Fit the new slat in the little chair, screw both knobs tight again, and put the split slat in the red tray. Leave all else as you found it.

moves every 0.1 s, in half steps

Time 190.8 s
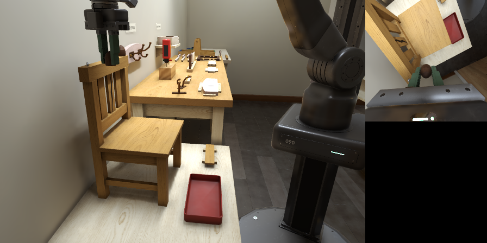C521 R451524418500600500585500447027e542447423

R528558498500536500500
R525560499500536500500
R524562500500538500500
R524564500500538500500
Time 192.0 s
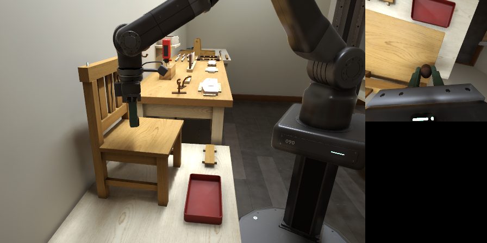C521 R465569418500600500516500401027e538452420

R513558501500534500500
R508554500499534501500
R507548501499534501500
R504536501500528500500
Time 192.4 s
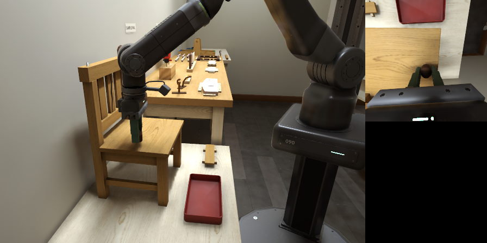C521 R466580418500600500491500400027e534457419

R501524501500520500517
R501512499500510500500
R503504500
hold
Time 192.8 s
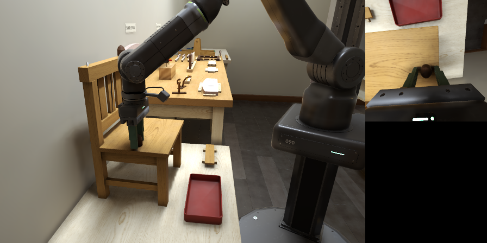C521 R466583418500600500484500401044e532459418

R501498501
hold
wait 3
R503472500500510500500
R503444500500522500500
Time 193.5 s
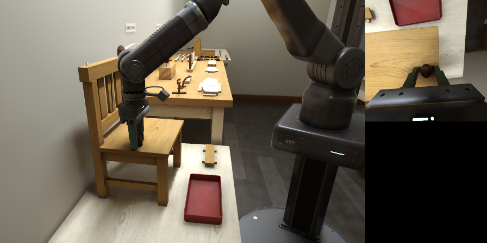C521 R466581418500600500482500402044e533458419

R502420504500530503500
R500410508501534501500
R497404524500534500500
R492406542499532499500
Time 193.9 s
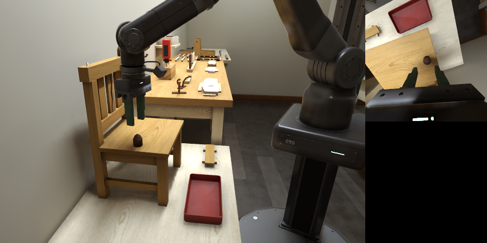C521 R466566419500600500462500407044e540449422

R490408553500532500500
R490408553500532500500
R489408554500532500500
R489410557500532500500
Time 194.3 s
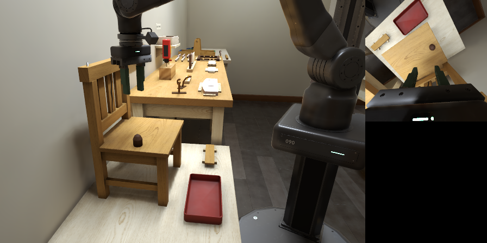C521 R463544431500600500439500421044e546443429

R489414560500532500500
R488416564500532500500
R486420570500532500500
R484426575500532500500
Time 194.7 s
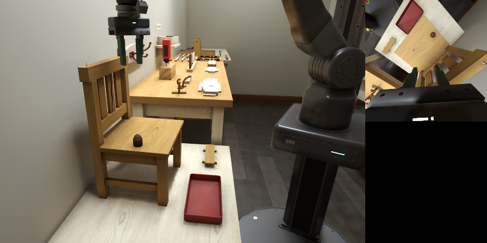C521 R460526445500600500422499438044e548441435

R483434579500532500500
R482438583501532499500
R481444587501532499500
R482448586500532500500
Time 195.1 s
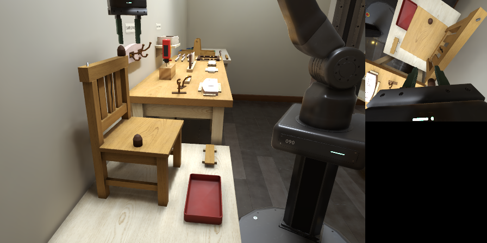C521 R455513463500600500409500458044e545443443

R486460573501526501500
R489472554501518501500
R494486527500510500500
hold
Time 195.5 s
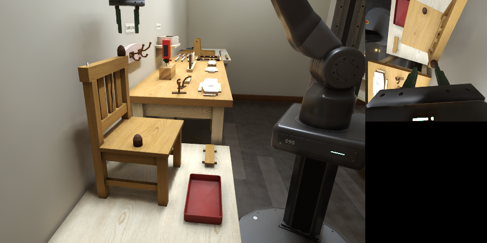C521 R452507475500600500404500472044e542447448

hold
R504498498
R503500500501502501500
R494506500500510500500
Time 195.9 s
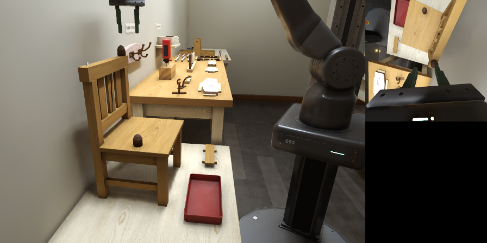C521 R453507475500600500404500472044e542446448

R486514501500518500500
R479524503500528500500
R477528501500534500500
R477530501500536500500
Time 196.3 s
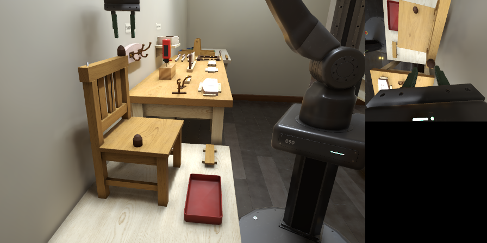C521 R448511475500600500400500491044e537451448

R480534501500536500500
R487542502501536501500
R494548500501534501500
R501540499499526501500
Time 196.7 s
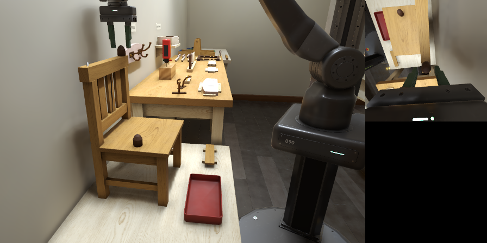C521 R445520475500600501401500517044e534455449

R503530500499520501475
R503516500
R503506500
hold
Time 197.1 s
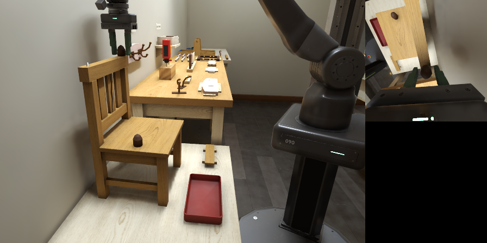C521 R445525475500600500403500526042e533455449

hold
hold
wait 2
R503498500500454500490
R503498500500408500500
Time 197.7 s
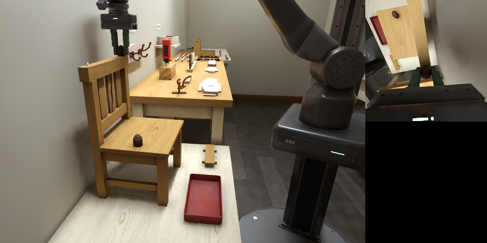C521 R445525475500600500401500514027e533455449

R503498500500386500500
R503498500500386500500
R503498500500386500500
R503498500500386500500
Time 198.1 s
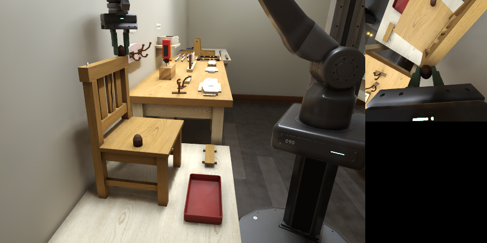C521 R445525475500600500423500436027e533455449

R503498500500386500500
R503498500501386501500
R503498500501386501500
R501498499500386500500
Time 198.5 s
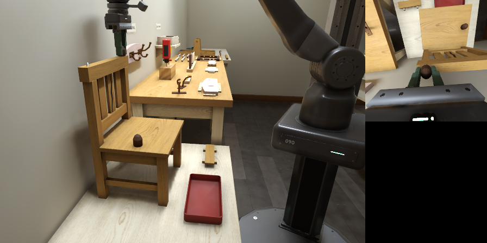C521 R445525475500600500485500401027e534455449

R501498499500386500500
R501498499500386500500
R501498499500386500500
R501498499500386500500
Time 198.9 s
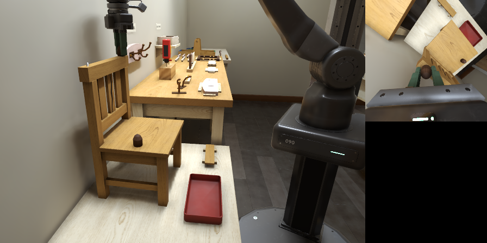C521 R445525475500600500571500429027e533455449

R501500499500384500500
R501500499500392500510
R501498499500434500507
R501498499500484500500
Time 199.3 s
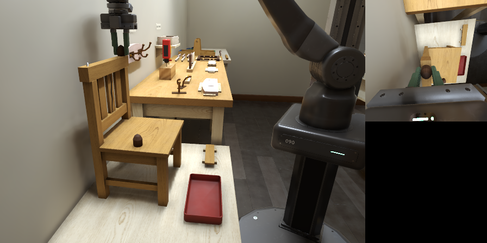C521 R445525476500600500600500492027e533455449

R501498499500542500500
R501498499500588500500
R503498500500610500500
R504498501500614500500
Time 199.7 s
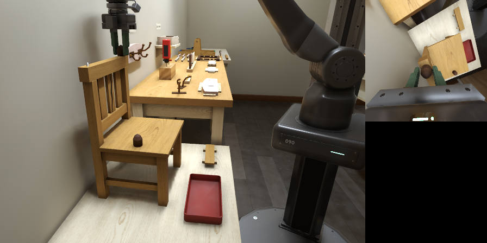C521 R445525475500600500588500453034e533455449

R503498500500614500500
R503498500500614500500
R503498500500614500500
R503498500500614500500
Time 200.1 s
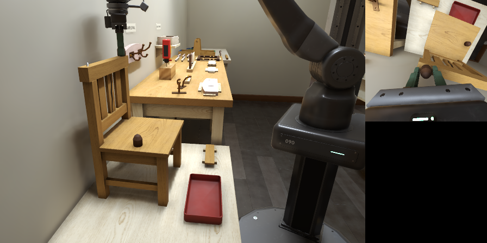C521 R445525475500600500514500401034e533455449

R503498500500614500500
R503500500500614500500
R503498500500614500500
R503498500500614500500
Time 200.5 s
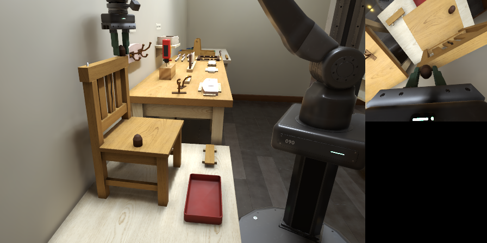C521 R445525475500600500444500417034e533455449

R503498500499614501500
R503498500499614501500
R503498500500614500500
R501498499500606500485
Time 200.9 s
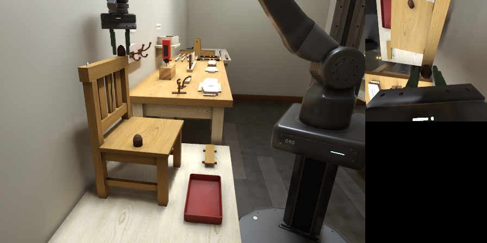C521 R445525476500600500400500496034e533455449

R501500499500566500500
R503498500500516500500
R503498500500458500500
R503498500500412500500
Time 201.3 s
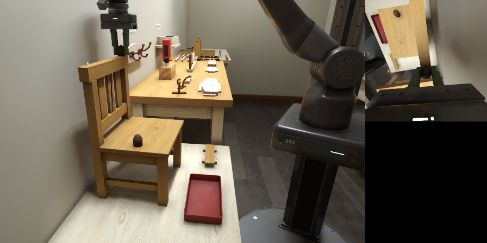C521 R445525475500600500401500512026e533455449

R503498500501390501500
R503498500500386500500
R503498500500386500500
R503498500500386500500
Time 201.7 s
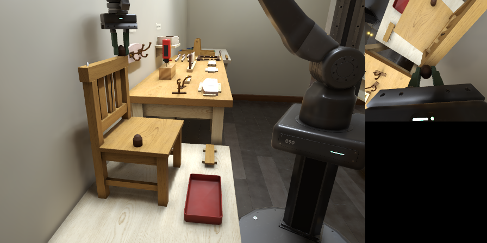C521 R445525475500600500423500436026e533455449

R503498500500386500500
R503498500500386500500
R503498500500386500500
R501498499500386500500
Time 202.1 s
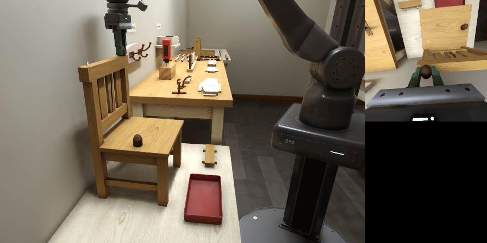C521 R445525475500600500495500400026e533455449

R501498499500386500500
R501498499500386500500
R501500499500386500500
R501500499500386500500
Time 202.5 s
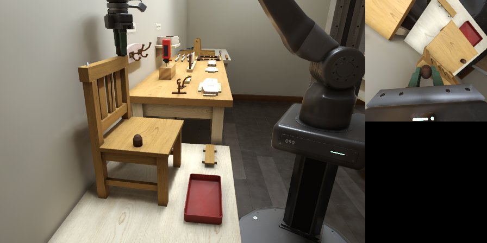C521 R445525475500600500571500429026e533455449

R501500499500386500500
R503500500500394500510
R503498500500432500507
R503498500500482500500
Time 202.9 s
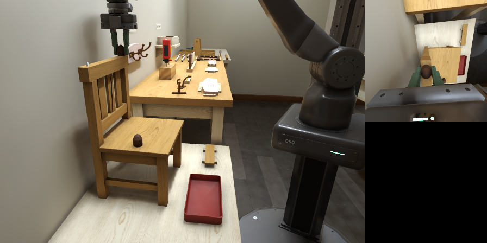C521 R445525475500600500599500489026e533455449

R501498499500542500500
R503498500500588500500
R503498500500610500500
R503498500500614500500
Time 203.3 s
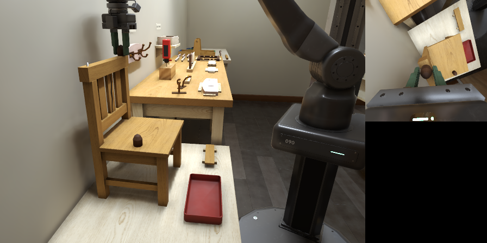C521 R445525475500600500583500444033e533455449

R503498500500614500500
R503498500500614500500
R503498500500614500500
R503498500500614500500
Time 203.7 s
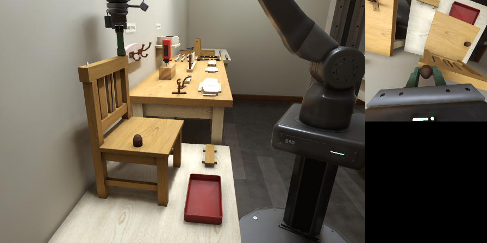C521 R445525475500600500514500401033e533455449

R503498500500614500500
R503498500500614500500
R503498500500614500500
R501498499500614500500
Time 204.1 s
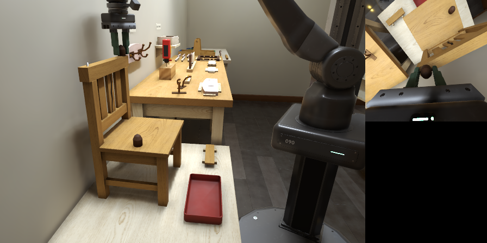C521 R445524475500600500436500423033e533455449

R501498499501614501500
R503500500501614501500
R503498500499614501500
R503498500499606501485
